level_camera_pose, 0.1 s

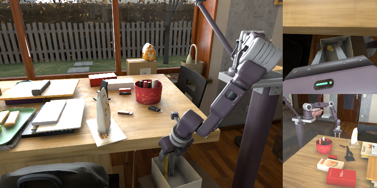R 96 514 612, -19 89 42, 91 0 42, 38. Camera 1211, 0 37 93, 100 1 0
R524629403481589542591500542038

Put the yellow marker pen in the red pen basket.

R524630403481589542591500542038
